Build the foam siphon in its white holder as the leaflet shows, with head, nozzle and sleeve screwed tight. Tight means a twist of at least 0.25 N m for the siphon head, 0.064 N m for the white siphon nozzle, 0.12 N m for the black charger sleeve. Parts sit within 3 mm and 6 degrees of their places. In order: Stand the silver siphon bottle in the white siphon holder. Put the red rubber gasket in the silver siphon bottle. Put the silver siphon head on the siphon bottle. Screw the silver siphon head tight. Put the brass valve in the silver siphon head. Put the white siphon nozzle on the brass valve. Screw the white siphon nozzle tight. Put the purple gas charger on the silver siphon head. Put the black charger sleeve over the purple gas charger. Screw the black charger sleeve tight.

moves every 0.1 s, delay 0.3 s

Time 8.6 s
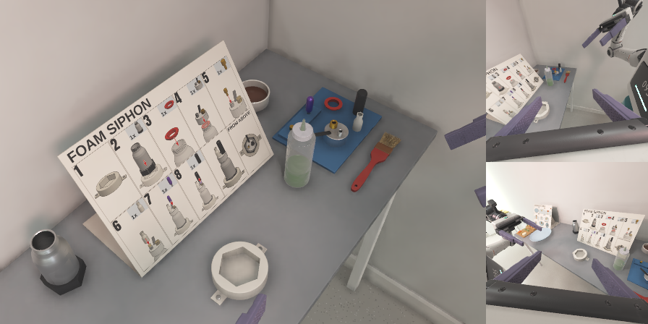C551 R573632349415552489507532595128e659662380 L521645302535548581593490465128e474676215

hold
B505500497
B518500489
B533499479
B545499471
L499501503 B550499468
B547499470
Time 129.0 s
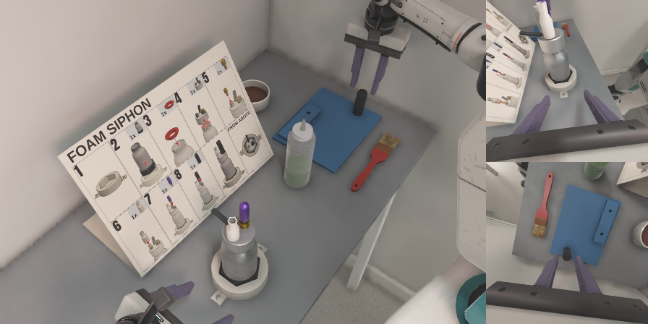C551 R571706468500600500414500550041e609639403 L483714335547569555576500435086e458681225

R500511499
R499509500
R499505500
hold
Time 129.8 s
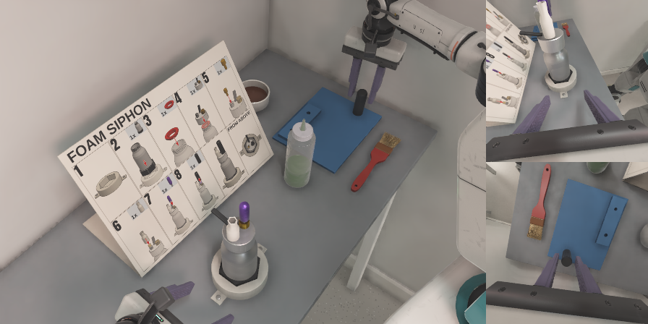C551 R571713468500600500414500550041e610642404 L483714335547569555576500435086e458681225

hold
hold
hold
hold
hold
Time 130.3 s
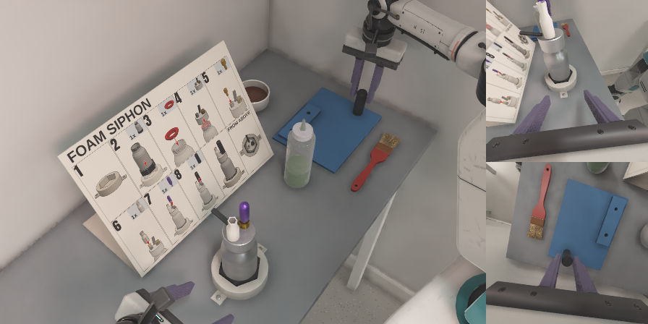C551 R571713468500600500414500550025e610642404 L483714335547569555576500435086e458681225

R500492500500499500500
R500485500500495500500
R498482496500483500500
R496482489500470499500
R493481480500464499500e519484498
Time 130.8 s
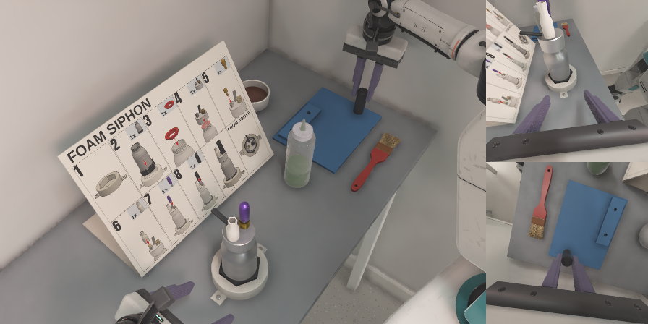C551 R571709468499600500412499547025e610641404 L483714335547569555576500435086e458681225

R490480471500463500500e524482498
R487480463499465500500
R483481458499467500500
R481481456499470500500
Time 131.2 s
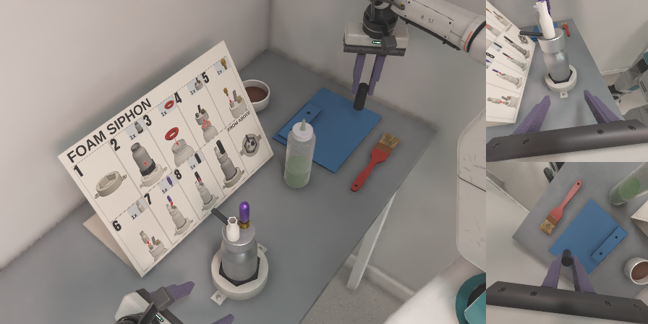C551 R568701460500600501400500498025e618634403 L483714335547569555576500435086e458681225

R481481455499474500500
R479482455499476500500
R478482456499478500500
R477482457499480500500
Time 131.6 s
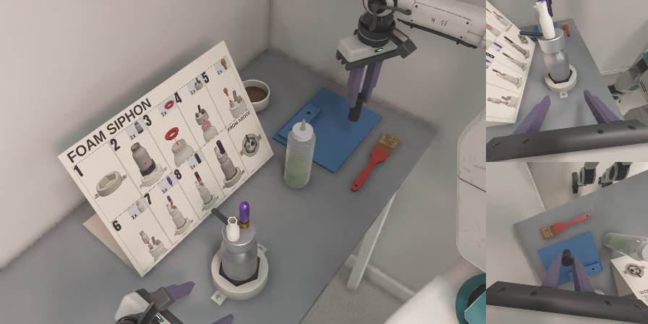C551 R560693441500600501412500453025e625629402 L483714335547569555576500435086e458681225

R477482457499481500500e488487497
R476482457499482500500
R475481458499483500500
R474481459499484500500
